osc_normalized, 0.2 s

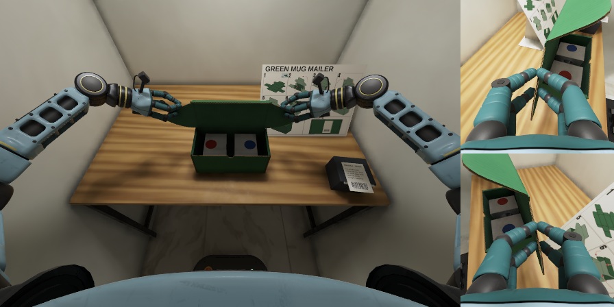R 582 -192 1006, 33 78 -53, 93 -36 5, 0, tips 19 -6 131, 19 6 131, -19 9 132, -19 -7 131. L 586 187 1007, 31 -78 -53, -94 -34 -5, 0, tips 19 5 132, 19 -8 132, -19 -9 132, -19 8 131. Base. Head 0 54. Camera 126 0 1386, 58 0 -81, 0 -100 0

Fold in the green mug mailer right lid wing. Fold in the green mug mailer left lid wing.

[-0.043, 0.011, -0.001, 0.005, 0.009, -0.205, 1.00, 0.000, 0.042, -0.023, 0.000, -0.056, -0.040, 0.000, -0.055, -0.037, 0.000, 0.060, -0.036, -0.043, -0.010, -0.003, -0.013, 0.008, 0.206, 1.00, 0.000, -0.050, -0.025, 0.000, 0.048, -0.034, 0.000, 0.090, -0.035, 0.000, -0.067, -0.035, 0.000, 0.000, 0.000, 0.000, 0.000]
